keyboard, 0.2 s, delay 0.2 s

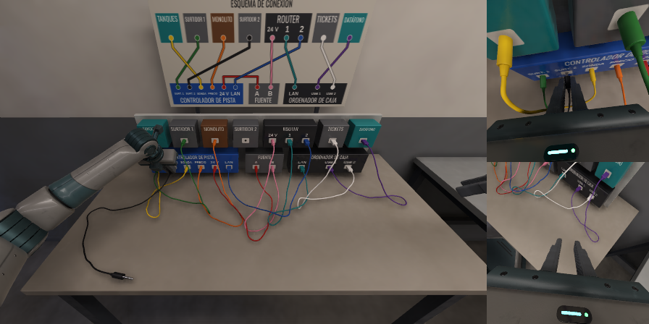R 551 345 366, -33 82 47, 82 1 57, 30. L -301 520 662, 0 83 56, 100 0 0, 13. Base. Head 0 36. Camera 589, 0 59 81, 100 0 0

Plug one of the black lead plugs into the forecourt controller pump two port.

L> d1 w4 x13
